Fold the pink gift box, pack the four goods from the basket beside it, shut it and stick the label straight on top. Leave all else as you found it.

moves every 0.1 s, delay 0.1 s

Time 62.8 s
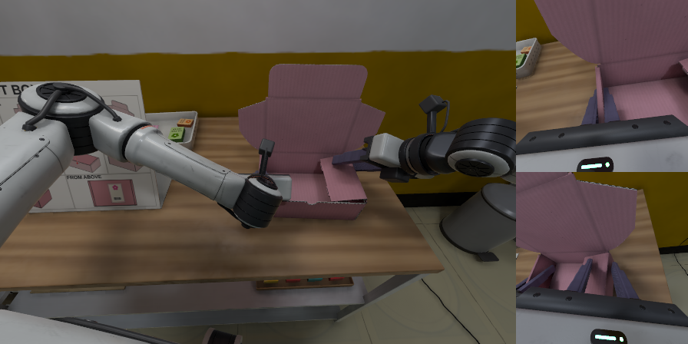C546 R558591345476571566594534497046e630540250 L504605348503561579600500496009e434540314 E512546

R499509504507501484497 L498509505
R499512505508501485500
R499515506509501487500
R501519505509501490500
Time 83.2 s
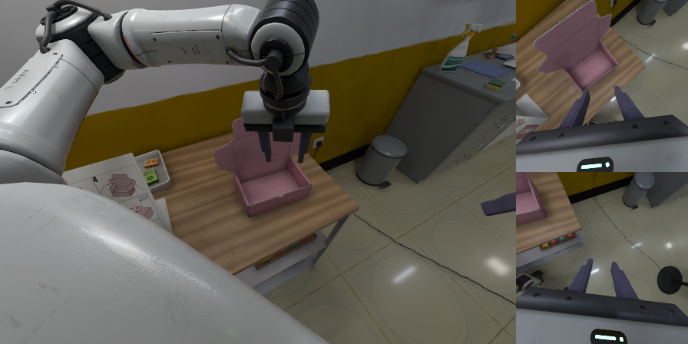C549 R616581297513594531599490491044e628526202 L518581331512595528599492486060e440526334 E532549

R501500499 B500500517
L502500499
R501500499
hold
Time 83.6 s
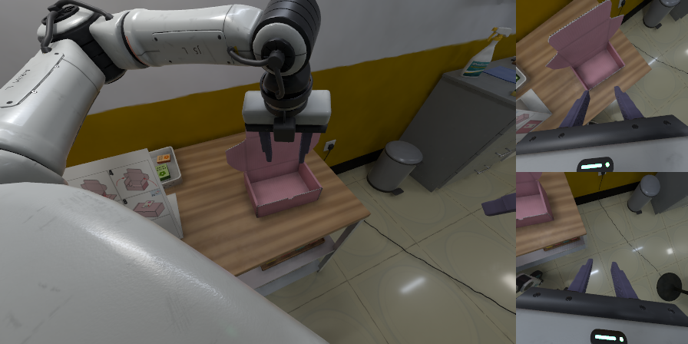C549 R616581297513594531599490491044e628526204 L518581330512595528599492486060e439526334 E532549

hold
hold
L481508508499497500503
L462517516497495500504
L454521519496494500500
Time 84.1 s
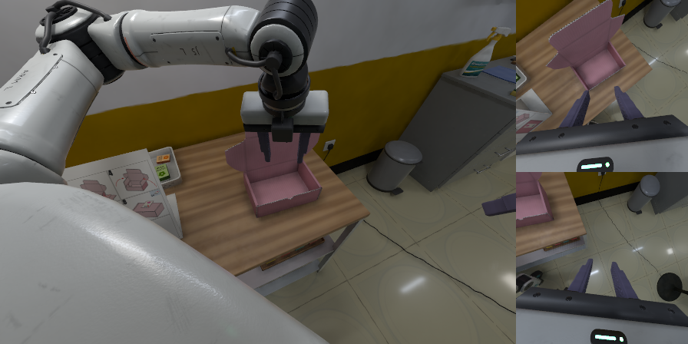C549 R616581297512594532599490491044e628526204 L515582332511595528599492488060e435527333 E532549

L454520519496493500507
L455519519497493501500
L456519519497494501500
L455519520497493501500
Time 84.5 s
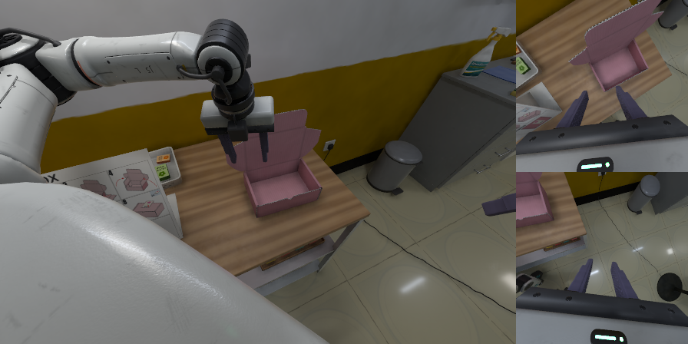C549 R616581297512594532599490491044e628526204 L492592341508597523600492500067e409535324 E532549

L455518520496493501503
L456517520496493501500
L456516522497493501500
L456515523497494501500
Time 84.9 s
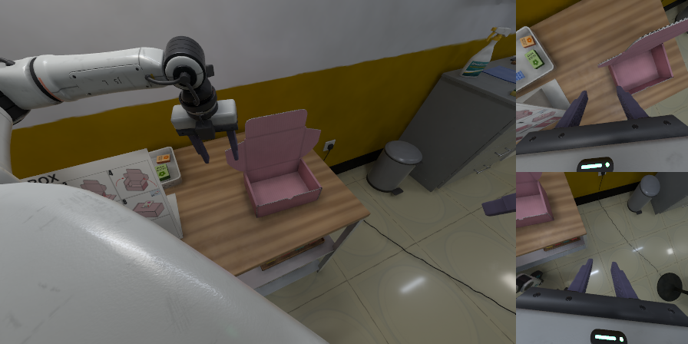C549 R616581297513594532599490491044e628526204 L475599349506598519599493509070e399537317 E532549

L456514524497494500500
L457514525498494500500
L457515524498494501500
L458518523497494501500
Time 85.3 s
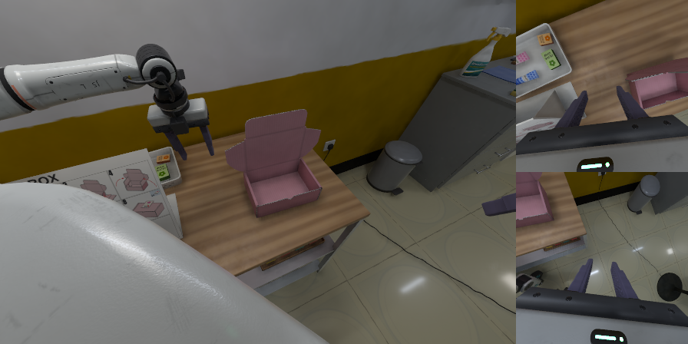C549 R616581297513594532599490491044e628526204 L455606360504599514598493519070e390538308 E532549

L459521522497494501500
L458523520497493501500
L459525519497493501500
L460526519497493501500
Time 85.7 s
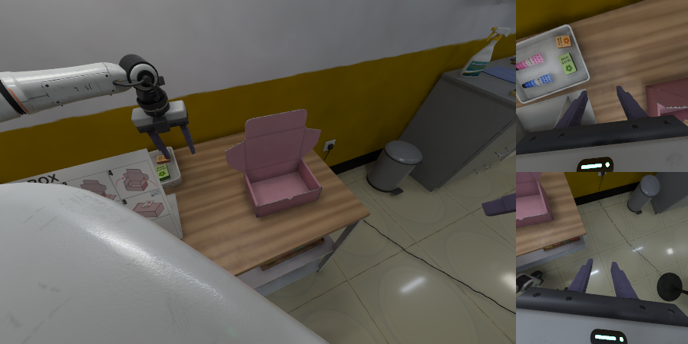C549 R616581297513594532599490491044e628526204 L434616370502600508595496530070e388539306 E532549

L461528518497493500500
L461529517497493500500
L462529517498494501500e509503512
L464527516498494501500
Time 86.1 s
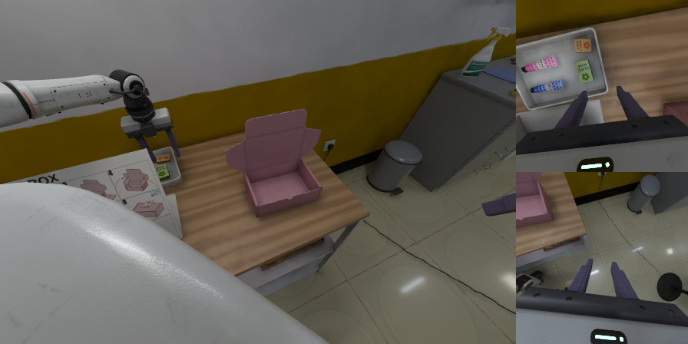C549 R616581297513594532599490491044e628526204 L418627377501600503592497539070e390540308 E532549

L467523515498495501500
L478517509499497501500
L490508505500498501500
hold
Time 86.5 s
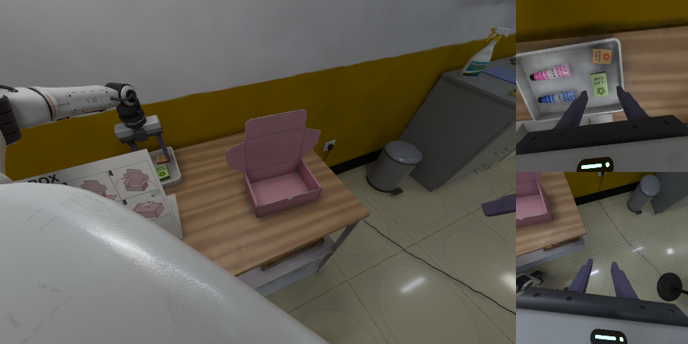C549 R616582297513594531599490491044e628526204 L405638383501600500589500545070e395543313 E532549

hold
hold
hold
hold
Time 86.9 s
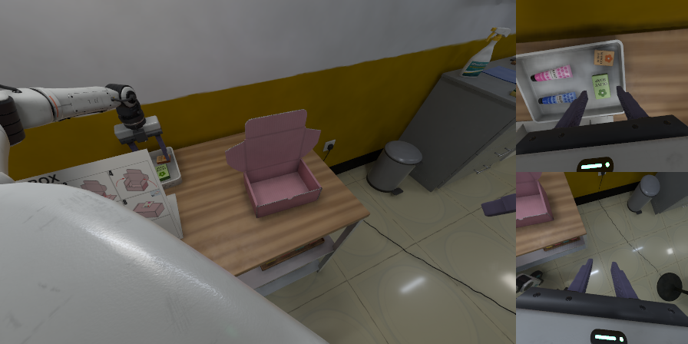C549 R616582297513594532599490491044e628526204 L404639383500600500589500546070e396544314 E532549

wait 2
L501499500
hold
L500500500
hold
L500503500500500500495
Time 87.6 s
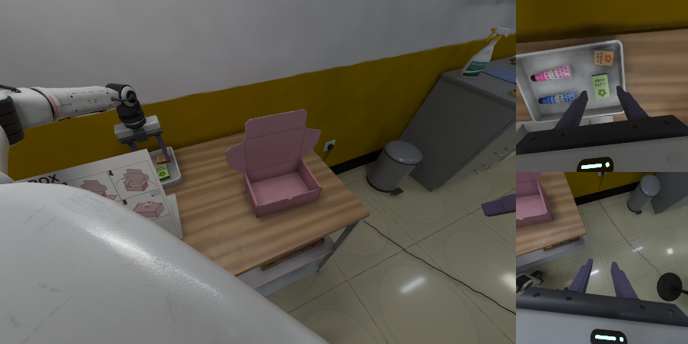C549 R616582297513594532599490491044e628526204 L404638383500600500589500546070e396544314 E532549

L500514499500499500500
L500526499
L499529499
L500526500500500500497
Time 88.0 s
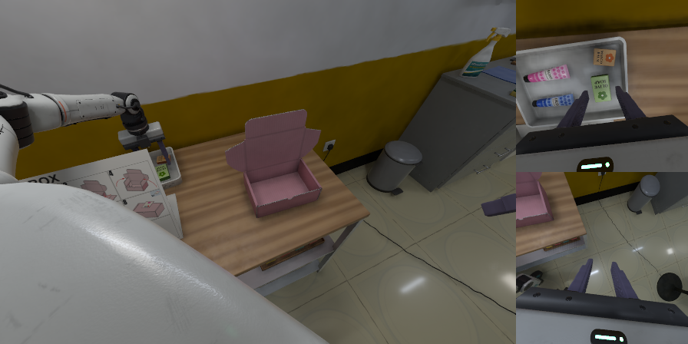C549 R616582297513594531599490491044e628526204 L404648383500600500588500547065e399547316 E532549

L500522500
L500518500
L500510500
hold
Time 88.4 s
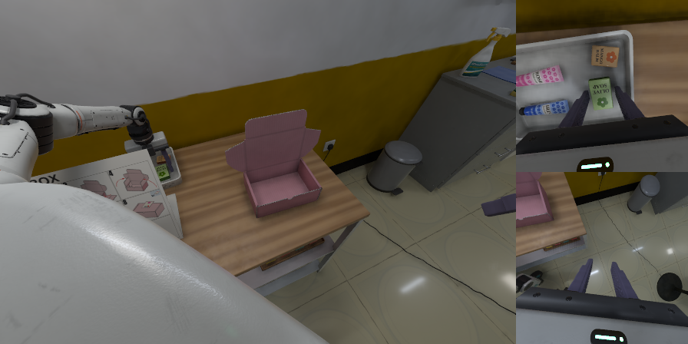C549 R616582297513594532599490491044e628526204 L404655383500600500588500547062e401551317 E532549

L500500500
L500500500500500500495
hold
hold
L500500500500500500495
